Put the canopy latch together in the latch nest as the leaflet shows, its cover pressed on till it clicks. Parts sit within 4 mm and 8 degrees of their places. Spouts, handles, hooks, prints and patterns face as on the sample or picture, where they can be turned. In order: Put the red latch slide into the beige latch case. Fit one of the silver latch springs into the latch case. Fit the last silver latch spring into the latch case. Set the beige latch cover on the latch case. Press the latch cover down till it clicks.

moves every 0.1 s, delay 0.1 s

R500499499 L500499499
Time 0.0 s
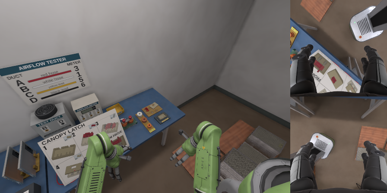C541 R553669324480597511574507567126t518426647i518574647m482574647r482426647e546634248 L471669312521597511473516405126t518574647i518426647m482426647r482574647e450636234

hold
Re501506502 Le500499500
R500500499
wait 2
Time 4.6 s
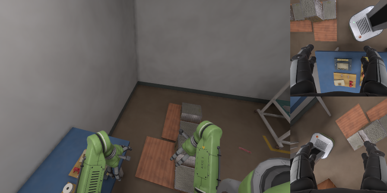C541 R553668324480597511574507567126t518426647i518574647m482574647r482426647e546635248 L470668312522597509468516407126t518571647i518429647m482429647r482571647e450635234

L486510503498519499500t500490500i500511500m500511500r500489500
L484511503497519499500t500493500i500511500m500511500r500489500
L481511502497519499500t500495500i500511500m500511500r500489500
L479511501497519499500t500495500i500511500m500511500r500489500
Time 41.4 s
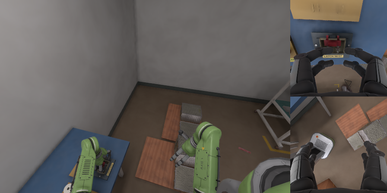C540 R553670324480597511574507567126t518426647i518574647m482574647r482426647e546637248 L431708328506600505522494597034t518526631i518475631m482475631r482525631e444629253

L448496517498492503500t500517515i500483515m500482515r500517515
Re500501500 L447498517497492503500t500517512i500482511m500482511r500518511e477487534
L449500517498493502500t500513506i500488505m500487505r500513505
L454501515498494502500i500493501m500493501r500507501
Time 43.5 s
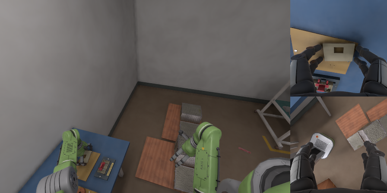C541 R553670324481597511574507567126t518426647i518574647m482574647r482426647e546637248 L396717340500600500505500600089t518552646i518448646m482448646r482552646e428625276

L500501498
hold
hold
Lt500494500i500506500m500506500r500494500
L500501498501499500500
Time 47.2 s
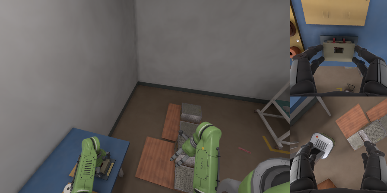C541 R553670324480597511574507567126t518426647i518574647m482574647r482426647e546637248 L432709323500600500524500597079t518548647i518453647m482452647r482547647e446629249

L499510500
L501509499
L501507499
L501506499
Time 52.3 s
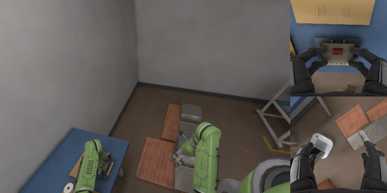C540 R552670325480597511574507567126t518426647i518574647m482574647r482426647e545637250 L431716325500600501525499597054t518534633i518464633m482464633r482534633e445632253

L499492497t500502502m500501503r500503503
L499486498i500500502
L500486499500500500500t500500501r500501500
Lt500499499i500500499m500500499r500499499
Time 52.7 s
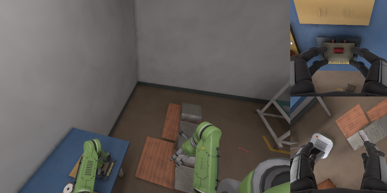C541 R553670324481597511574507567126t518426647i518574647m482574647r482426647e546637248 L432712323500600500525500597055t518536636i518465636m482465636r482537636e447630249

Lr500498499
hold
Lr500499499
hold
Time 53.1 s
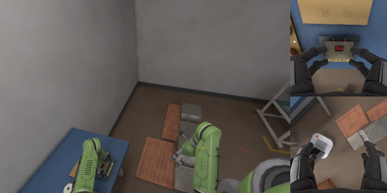C540 R553670324480597511574507567126t518426647i518574647m482574647r482426647e546637248 L432711323500600500525500597054t518535635i518465635m482466635r482535635e446630250

hold
hold
L500490499t500503506i500494508m500494508r500506508
L500479498t500510512i500492510m500492510r500512512
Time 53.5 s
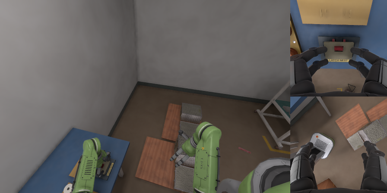C541 R553670324480597511574507567126t518426647i518574647m482574647r482426647e546637248 L432711323500600500525500597054t518535635i518465635m482465635r482535634e446630249

L501466493t500514511i500486510m500486510r500511510
L503459486m500490505r500509505
L504459479
L505465476
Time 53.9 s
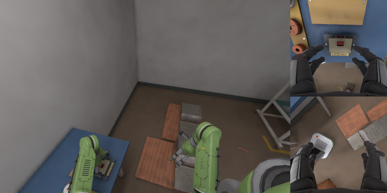C541 R553670324480597511574507567126t518426647i518574647m482574647r482426647e546637248 L433699320500600500525500597081t518549647i518451646m482451646r482548646e447627245

L504475478t500501499e504498481
L503483485e502504487
L501492492e501505494
L500497497
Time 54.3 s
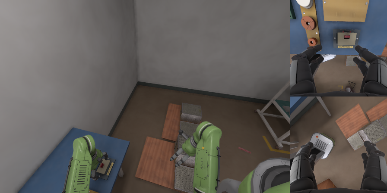C540 R553669324480597511574507567126t518426647i518574647m482574647r482426647e546637249 L434687313500600501525499597085t518550646i518449647m482450647r482550647e449624237

hold
hold
hold
hold
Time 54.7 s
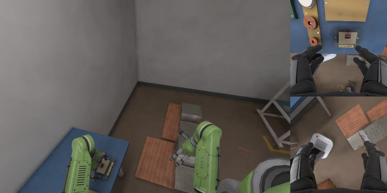C541 R553669324480597511574507567126t518426647i518574647m482574647r482426647e546636248 L434686312500600500525500597085t518550646i518449647m482450647r482550647e449624236

hold
hold
hold
hold
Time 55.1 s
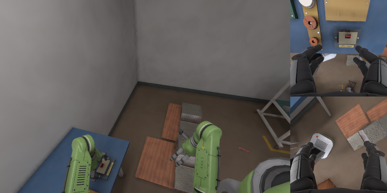C541 R553669324480597511574507567126t518426647i518574647m482574647r482426647e546636249 L434686312500600500525500597085t518550646i518449647m482450647r482550647e449624236

hold
hold
hold
hold
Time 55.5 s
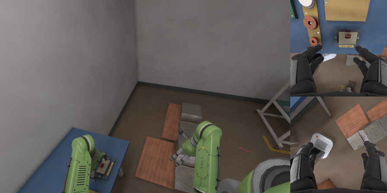C541 R553669324480597511574507567126t518426647i518574647m482574647r482426647e546636248 L434686312500600500525500597085t518550646i518449647m482450647r482550647e449624236

done
